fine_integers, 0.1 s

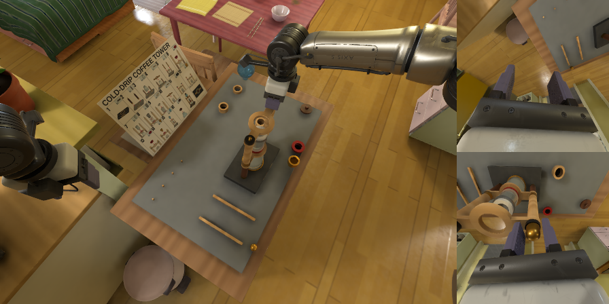R 599 -250 329, 0 0 -100, 83 -55 0, 33. L 435 239 416, 0 0 -100, 3 -100 0, 61. Base. Head -15 63. Camera 221 -16 837, 43 -11 -89, -25 -97 0
59854,-24968,32928,27669,14834,-9,3288,43493,23919,41614,-31407,-523,-17,6093,0,0,0,-2551,11051

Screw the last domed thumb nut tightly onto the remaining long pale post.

59853,-24968,33728,27655,14858,-5,3288,43097,23195,40914,-31410,-317,-17,3993,0,-4,1,-2522,11045
